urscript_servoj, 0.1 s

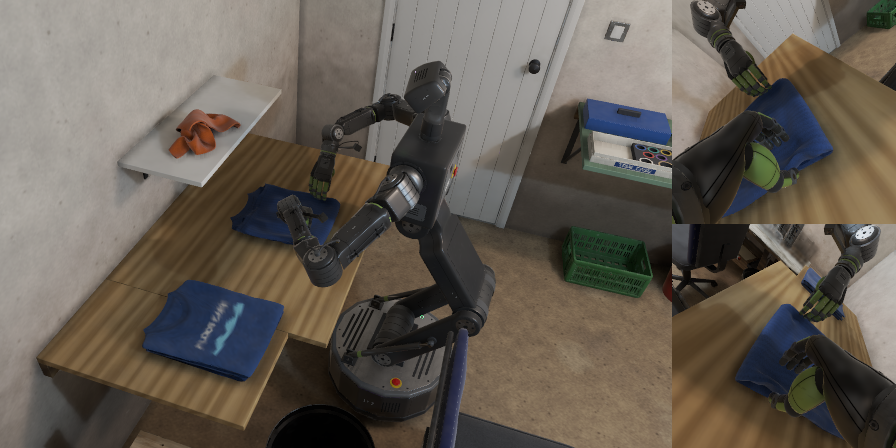R joints 67 44 -83 110 95 -55 -39, 373 -56 66, -1 3 -100, -12 99 3, 45, tips 15 17 124, 21 76 125, 4 77 125, -12 77 122, -28 79 110. L joints 48 68 -65 121 95 -53 -42, 348 183 66, 1 -4 -100, -13 99 -4, 44, tips 15 -17 124, 21 -76 126, 4 -76 125, -13 -78 122, -27 -80 109. Torso joints 412. Base. Camera -222 1484 1327, 25 -72 -65, -92 -39 7
servoj([1.1717, 0.7625, -1.4478, 1.9282, 1.6532, -0.9616, -0.6726]) # right
rq_move(136) # right
set_thumb([0.015, 0.017, 0.124]) # right
set_index([0.021, 0.076, 0.125]) # right
set_middle([0.004, 0.077, 0.125]) # right
set_ring([-0.012, 0.077, 0.122]) # right
set_little([-0.028, 0.079, 0.110]) # right
servoj([0.8391, 1.1945, -1.1266, 2.1156, 1.6603, -0.9318, -0.7283]) # left
rq_move(138) # left
set_thumb([0.015, -0.017, 0.124]) # left
set_index([0.021, -0.076, 0.126]) # left
set_middle([0.004, -0.076, 0.125]) # left
set_ring([-0.013, -0.078, 0.122]) # left
set_little([-0.027, -0.080, 0.109]) # left
set_torso([0.412])
set_base([0.000, 0.000, 0.0000])

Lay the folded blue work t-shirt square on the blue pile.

servoj([1.2130, 0.7763, -1.4154, 1.9537, 1.6920, -1.0073, -0.6475]) # right
rq_move(135) # right
set_index([0.021, 0.077, 0.125]) # right
set_ring([-0.012, 0.078, 0.122]) # right
servoj([0.8804, 1.2181, -1.0902, 2.1430, 1.7085, -0.9831, -0.7055]) # left
rq_move(137) # left
set_index([0.021, -0.077, 0.125]) # left
set_middle([0.004, -0.077, 0.125]) # left
